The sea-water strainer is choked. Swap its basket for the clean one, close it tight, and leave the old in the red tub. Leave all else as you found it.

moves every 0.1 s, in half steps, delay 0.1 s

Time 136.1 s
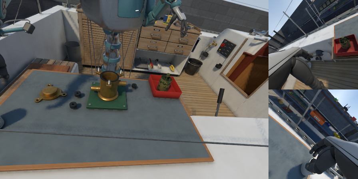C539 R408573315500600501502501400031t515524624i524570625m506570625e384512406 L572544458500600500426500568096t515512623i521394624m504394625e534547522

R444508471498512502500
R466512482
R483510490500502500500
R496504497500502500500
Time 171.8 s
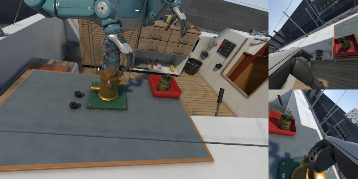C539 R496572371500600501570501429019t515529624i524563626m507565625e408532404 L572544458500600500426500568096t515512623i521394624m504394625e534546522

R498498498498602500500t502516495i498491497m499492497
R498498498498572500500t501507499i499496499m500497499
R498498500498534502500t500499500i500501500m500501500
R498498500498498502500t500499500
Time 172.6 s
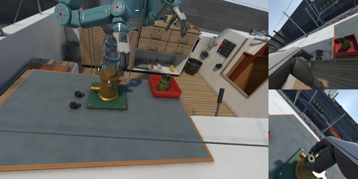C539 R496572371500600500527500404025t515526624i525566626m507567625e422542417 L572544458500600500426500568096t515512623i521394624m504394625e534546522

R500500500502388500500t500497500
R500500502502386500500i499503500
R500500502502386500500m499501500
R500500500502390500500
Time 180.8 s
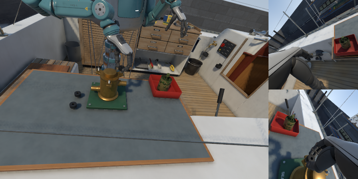C539 R496572371500600501577500436019t514530624i524564625m506564625e407531403 L572545458500600500426500568096t515512623i521394624m504394625e534547522

R500500498498606500500
R500500498498590500500t501512497i499496499m500494498
R500498498498554502500t500502500i500499500m500499500
R500500498500516502500t500499500i500501500m500501500
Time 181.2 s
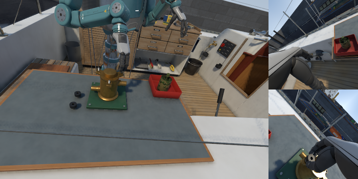C539 R496572371501600500514500401019t515529624i524564625m507564625e426545420 L572544458500600500426500568096t515512623i521394624m504394625e534547522

R500500500500486500500t500499500i500502500m500501500
R498502500500456500500t500499500i500502500m500502500
R500502498500422500500t500498500i500503500m500503500e415462446
R500502498500398500500t500495499i500505500m500506499
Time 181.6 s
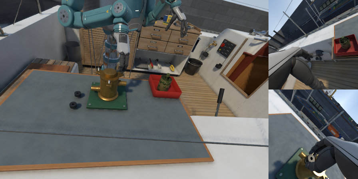C539 R496572371500600500520500402024t515527624i524566625m507566626e425544419 L572544458500600500426500568096t515512623i521394624m504394625e534547522

R500500500500390500500t500495499
R500500502502388500500t500497500m500503500
R500500502502386500500
R500500500502388500500
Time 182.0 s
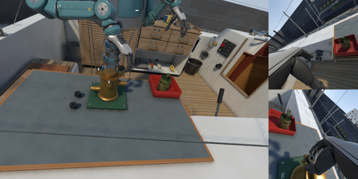C539 R496573371499600500583501444034t515522624i524571625m507572625e405529401 L572544458500600500426500568096t515512623i521394624m504394625e534546522

R500498500502392500500t500501500e506404401
R500498496502398500500e530428420
R497498494502400500500
R500498496502398498500
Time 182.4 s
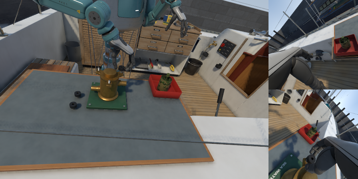C539 R496573371498600499598502520034t515522624i524571625m507572625e406510380 L572544458500600500426500568096t515512623i521394624m504394625e534546522

R502498500504394498500
R502500500502390500500
R502500500500388502500t499498501
R500498502500390502500t500500501i500499501m500497500
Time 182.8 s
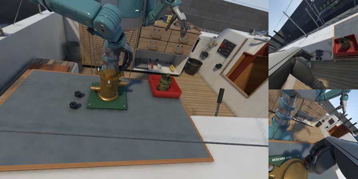C539 R496572370501600500556500583033t515523624i524571625m507572625e421513375 L572544458500600500426500568096t515512623i521394624m504394625e534546522

R500498502500420502500t500504500i500496500m500495500
R500498500500458502500t500506500i500495500m500495500
R500500500500484502500t500506500i500494500m500495500
Rt500505500i500495500m500495500
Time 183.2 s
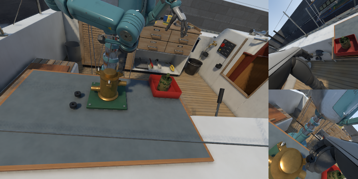C539 R496572371501600500502500600027t515526625i524567625m507567625e435514372 L572545458500600500426500568096t515512623i521394624m504394625e534546522

Rt500502499i500499499m500498499
Rt501509498i499497499m500496498
R500502500500504500500t501516495i499494498m499493497
R500502500500538500500t502518494i499492498m499492497
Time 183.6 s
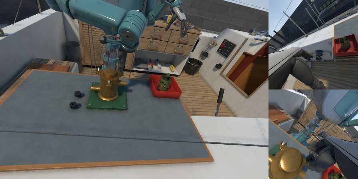C539 R496572371500600500500500600022t515528624i524565625m507565625e436514372 L572544458500600500426500568096t515512623i521394624m504394625e534546522

R500500500500578500500t502519494i499491497m499490496
R500500502500600500500t502519494i498490497m500490496
R500500502500604498500e405482516
R500500500500604498500t501518495i498492498m500491497
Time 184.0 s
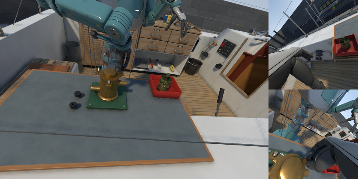C539 R496572371499600500546500589019t515530624i524564625m506564625e425514374 L572544458500600500426500568096t515512623i521394624m504394625e534546522

R500500500500604500500t502520494i498491498
R500500500500602500500e432480523
R502500502500598498500m500490496e445514543
R502500502500600498500i499490497e463562573
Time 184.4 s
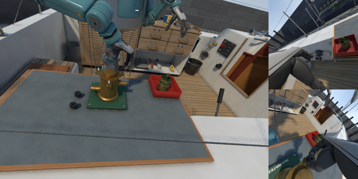C539 R496572371499600500594501533019t515530624i524564625m506565625e407508378 L572545458500600500426500568096t515512623i521394624m504394625e534546522

R502500500500604498500e483586593
R502500498500606498500
R502500498500606500500t502518494i498492497m499491496
R502500498500606500500
